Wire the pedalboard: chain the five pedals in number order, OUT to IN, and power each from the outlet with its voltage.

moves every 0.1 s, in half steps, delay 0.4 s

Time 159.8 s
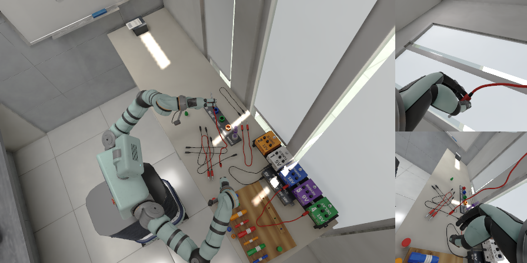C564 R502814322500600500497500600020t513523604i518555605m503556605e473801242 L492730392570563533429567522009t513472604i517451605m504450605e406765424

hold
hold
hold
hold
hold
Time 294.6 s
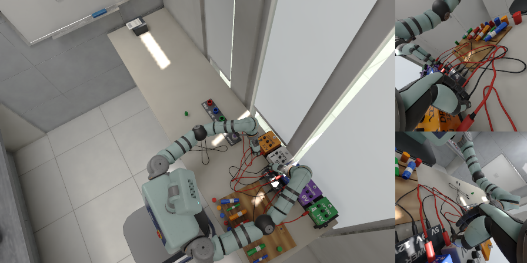C564 R572834349502598518419491558018t512523604i517555605m504554605e547813276 L548850381502600501457499590006t513471604i518454605m503453605e470825401

hold
hold
hold
hold
hold
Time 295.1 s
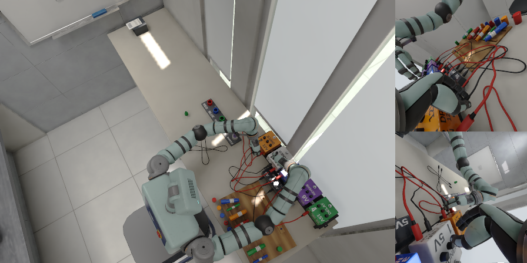C564 R575829361510593536430481568018t512523604i517555605m504554605e547816277 L548850381502600501457500590006t513471604i518454605m503453605e470824401

R497498497
Lt500487496i499507498
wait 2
L502496501500506500500t500483493i499511495m500504497
L507496504499512502500t501481493m500505497
L507498504i500512495m501506497
L505498503
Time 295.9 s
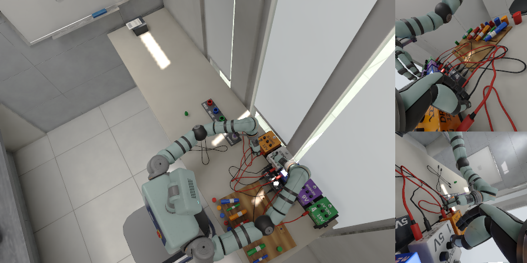C564 R575829361510592537429480568018t512523604i517555605m504554605e547816277 L548850381502600501457499590006t513471604i517453606m503452605e470824401

L505498505
L505498505
hold
hold
hold
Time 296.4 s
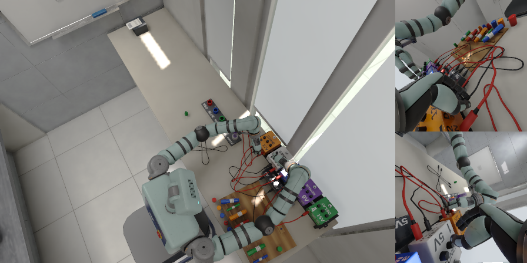C564 R575829361510592537429480568018t512523604i517555605m504554605e547816277 L550850382501600500462500593005t513471604i518454605m504452605e473822399

L502496501t500476489i497516493m500508497
L505496503t501474488i497517492m500509496
L505496505t502474488i496517492
L505496505
Lt502485493i497511494m499506497
